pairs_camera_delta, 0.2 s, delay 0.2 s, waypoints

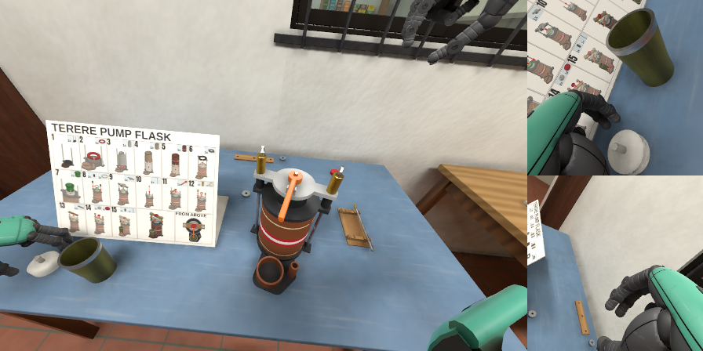R 251 -203 274, -35 57 75, -72 -67 17, 30, tips 15 24 124, 24 69 126, 6 69 125, -10 40 66, -22 39 59. L -510 188 399, -7 77 64, -74 39 -55, 68, tips 15 -5 124, 24 -88 125, 6 -88 125, -10 -40 66, -21 -39 60. Base. Head -19 27. Camera 473, 7 -77 -64

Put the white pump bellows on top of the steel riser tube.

R: position x=+0 y=+1 z=+0 rotation rx=-0.3 ry=+0.0 rz=-0.1 grip=+1 thumb thumb_x=+0 thumb_y=+0 thumb_z=+0 index index_x=+0 index_y=+1 index_z=+0 middle middle_x=+0 middle_y=+0 middle_z=+0 ring ring_x=+0 ring_y=-1 ring_z=-2 little little_x=+0 little_y=+0 little_z=+0 | L: position x=-1 y=+12 z=+10 rotation rx=+0.5 ry=-0.1 rz=+0.0 grip=+1 thumb thumb_x=+0 thumb_y=+0 thumb_z=+0 index index_x=+0 index_y=+1 index_z=+0 middle middle_x=+0 middle_y=+0 middle_z=+0 ring ring_x=+0 ring_y=+0 ring_z=+0 little little_x=+0 little_y=+0 little_z=+0 | base forward=+0 left=+1 turn_left=+0.0 | head pan=+0.4 tilt=+0.2
